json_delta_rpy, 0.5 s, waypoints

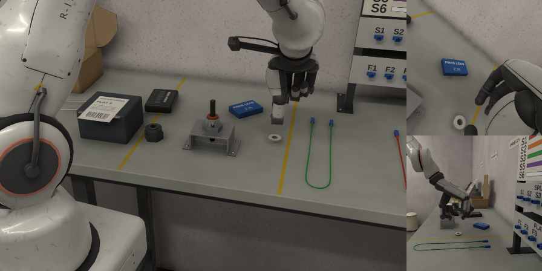R 612 -225 930, -1 0 -100, 98 17 -1, 24, tips 23 35 155, 24 98 156, 9 62 105, -14 57 94, -30 56 84. Camera -302 -378 1418, 81 29 -51, 34 -94 0

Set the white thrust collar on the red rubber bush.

{"arm": {"position": {"x": 5.3, "y": -8.6, "z": -29.0}, "rotation": {"roll": -0.1, "pitch": -0.5, "yaw": -0.1}, "thumb": {"thumb_x": 0.3, "thumb_y": -0.4, "thumb_z": 0.4}, "index": {"index_x": -0.2, "index_y": 0.1, "index_z": 0.5}, "middle": {"middle_x": 0.0, "middle_y": 0.0, "middle_z": 0.1}, "ring": {"ring_x": 0.0, "ring_y": 0.1, "ring_z": 0.0}, "little": {"little_x": 0.3, "little_y": 0.0, "little_z": -0.4}}}
